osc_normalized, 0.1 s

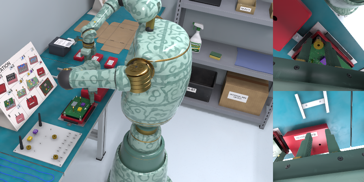R 413 -250 130, 0 -1 -100, -13 -99 1, 32. L 329 -36 49, -1 0 -100, -42 91 0, 32. Base. Camera -62 1337 1226, 8 -79 -61, -98 -18 10

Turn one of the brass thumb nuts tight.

[0.000, 0.000, 0.000, 0.000, 0.000, 0.000, 0.42, -0.002, 0.003, -0.003, 0.001, 0.000, 0.034, 0.42, 0.000, 0.000, 0.000]
